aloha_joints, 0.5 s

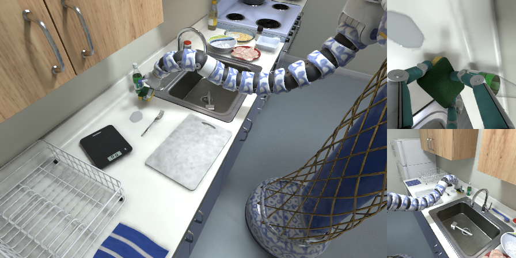R joints -20 17 14 17 12 -28 70, 1020 -158 941, 61 -5 -79, 33 -89 31, 57, tips 0 -50 147, 5 3 144, -46 28 147. Torso joints 576. Camera 578 745 1677, 12 -67 -73, -98 -19 2
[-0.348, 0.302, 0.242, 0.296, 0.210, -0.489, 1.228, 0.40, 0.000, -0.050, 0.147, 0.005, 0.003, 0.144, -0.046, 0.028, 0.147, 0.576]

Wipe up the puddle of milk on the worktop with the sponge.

[-0.450, 0.357, 0.209, 0.181, 0.071, -0.389, 1.251, 0.30, 0.000, -0.048, 0.147, 0.004, 0.002, 0.144, -0.041, 0.024, 0.147, 0.576]
